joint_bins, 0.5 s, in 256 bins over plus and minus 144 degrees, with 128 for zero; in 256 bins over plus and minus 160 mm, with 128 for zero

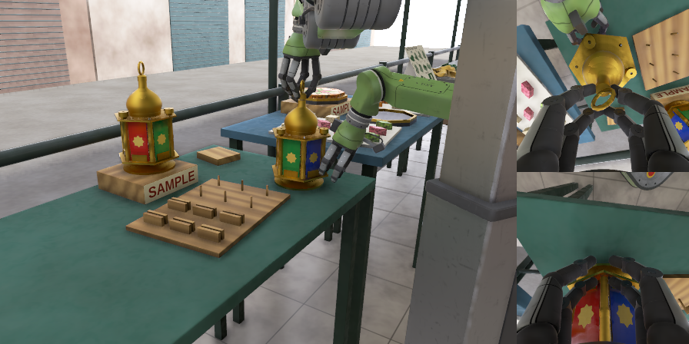R joints -27 -13 5 103 159 88 51, 405 -9 42, 29 24 -93, -64 77 0, 17, tips 19 -17 147, 18 17 146, -18 17 147, -18 -16 147. L joints -21 -19 84 45 128 132 75, 491 53 244, 12 2 -99, -23 97 0, 16, tips 18 16 146, 18 -16 146, -18 -3 146, -18 7 146. Torso joints 831. Base. Camera -495 582 422, 87 -37 -34, -39 -92 0

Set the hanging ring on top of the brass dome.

128 128 128 128 128 128 128 35 128 128 128 128 128 128 128 128 128 128 128 128 130 129 128 128 134 129 74 2 128 128 128 128 128 128 128 128 128 128 128 128 127 128 128 128
